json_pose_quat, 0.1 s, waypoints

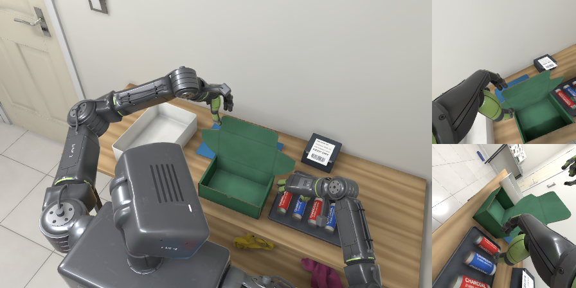R 518 -213 124, 32 11 -94, 3 99 12, 52, tips 15 13 124, 24 78 125, 6 81 125, -10 40 66, -21 39 60. L 559 56 350, 4 -26 -96, -100 2 -5, 52, tips 15 -13 124, 24 -78 125, 6 -81 125, -10 -40 66, -22 -39 60. Base. Camera -195 -221 1114, 62 24 -75, 39 -92 2
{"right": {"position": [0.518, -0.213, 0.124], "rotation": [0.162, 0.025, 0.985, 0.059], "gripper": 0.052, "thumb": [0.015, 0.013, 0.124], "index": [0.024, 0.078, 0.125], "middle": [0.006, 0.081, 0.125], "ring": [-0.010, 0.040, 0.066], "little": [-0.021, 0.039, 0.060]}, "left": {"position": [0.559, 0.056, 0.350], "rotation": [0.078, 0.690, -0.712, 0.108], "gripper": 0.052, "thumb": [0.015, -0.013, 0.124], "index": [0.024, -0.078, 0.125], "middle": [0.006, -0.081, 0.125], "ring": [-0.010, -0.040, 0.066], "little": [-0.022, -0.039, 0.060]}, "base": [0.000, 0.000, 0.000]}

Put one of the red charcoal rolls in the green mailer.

{"right": {"position": [0.527, -0.206, 0.101], "rotation": [0.166, 0.034, 0.984, 0.061], "gripper": 0.042, "thumb": [0.015, 0.018, 0.124], "index": [0.024, 0.074, 0.125], "middle": [0.006, 0.077, 0.125], "ring": [-0.010, 0.039, 0.067], "little": [-0.022, 0.039, 0.060]}, "left": {"position": [0.585, 0.027, 0.343], "rotation": [0.071, 0.689, -0.712, 0.114], "gripper": 0.042, "thumb": [0.015, -0.018, 0.124], "index": [0.024, -0.074, 0.125], "middle": [0.006, -0.077, 0.125], "little": [-0.021, -0.039, 0.059]}}
